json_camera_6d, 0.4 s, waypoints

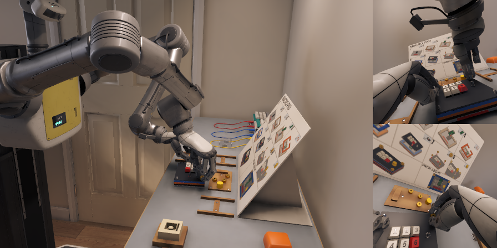R 49 161 948, -3 95 31, 84 19 -51, 6, tips 17 39 134, 26 61 135, 6 63 135, -11 44 68. L 28 133 1061, 49 86 -14, -86 50 9, 0, tips 19 -52 130, 25 -62 135, 7 -64 135, -11 -45 64. Base. Camera 481, 2 -95 -30
{"right": {"position": [0.049, 0.161, 0.948], "rotation": [0.544, -0.251, 0.801, 0.839, 0.192, -0.509], "gripper": 0.006, "thumb": [0.017, 0.039, 0.134], "index": [0.026, 0.061, 0.135], "middle": [0.006, 0.063, 0.135], "ring": [-0.011, 0.044, 0.068]}, "left": {"position": [0.028, 0.133, 1.061], "rotation": [-0.148, -0.071, -0.986, -0.860, 0.501, 0.093], "gripper": 0.000, "thumb": [0.019, -0.052, 0.130], "index": [0.025, -0.062, 0.135], "middle": [0.007, -0.064, 0.135], "ring": [-0.011, -0.045, 0.064]}, "base": [0.000, 0.000, 0.000]}

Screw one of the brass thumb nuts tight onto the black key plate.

{"right": {"position": [0.051, 0.162, 0.950], "rotation": [0.999, 0.009, 0.048, 0.043, 0.306, -0.951], "gripper": 0.000, "thumb": [0.019, 0.060, 0.125], "index": [0.024, 0.052, 0.131], "middle": [0.006, 0.053, 0.130], "ring": [-0.011, 0.045, 0.063]}, "left": {"position": [0.028, 0.141, 1.063], "rotation": [-0.145, -0.070, -0.987, -0.868, 0.488, 0.093], "gripper": 0.000, "thumb": [0.017, -0.044, 0.133], "index": [0.025, -0.059, 0.134], "middle": [0.007, -0.060, 0.134], "ring": [-0.011, -0.045, 0.064]}, "base": [0.000, 0.000, 0.000]}
